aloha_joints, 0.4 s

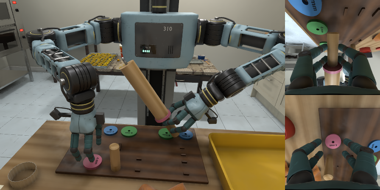R joints 85 42 -91 89 86 -85 -132, 521 -194 68, 0 0 -100, -100 0 0, 52, tips 19 -34 131, 19 34 131, -19 34 131, -19 -34 131. L joints 85 58 -102 117 -64 39 40, 409 46 93, -1 -74 -67, 100 -1 0, 20, tips 19 19 130, 19 -17 131, -19 -18 131, -19 19 131. Torso joints 629. Base. Camera 943 -13 457, -89 -6 -44, -7 100 1
[1.490, 1.005, -1.787, 2.044, -1.121, 0.674, 0.692, 0.18, 0.019, 0.019, 0.130, 0.019, -0.017, 0.131, -0.019, -0.018, 0.131, -0.019, 0.019, 0.131, 1.485, 0.729, -1.597, 1.554, 1.504, -1.485, -2.310, 0.47, 0.019, -0.034, 0.131, 0.019, 0.034, 0.131, -0.019, 0.034, 0.131, -0.019, -0.034, 0.131, 0.629, 0.000, 0.000, 0.000]

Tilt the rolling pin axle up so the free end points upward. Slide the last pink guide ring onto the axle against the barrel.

[1.467, 1.008, -1.774, 2.038, -1.091, 0.660, 0.652, 0.05, 0.019, -0.007, 0.118, 0.019, 0.025, 0.099, -0.019, 0.025, 0.100, -0.019, -0.025, 0.099, 1.485, 0.728, -1.597, 1.556, 1.504, -1.485, -2.307, 0.47, 0.019, -0.034, 0.131, 0.019, 0.034, 0.131, -0.019, 0.034, 0.131, -0.019, -0.034, 0.131, 0.629, 0.000, 0.000, 0.000]
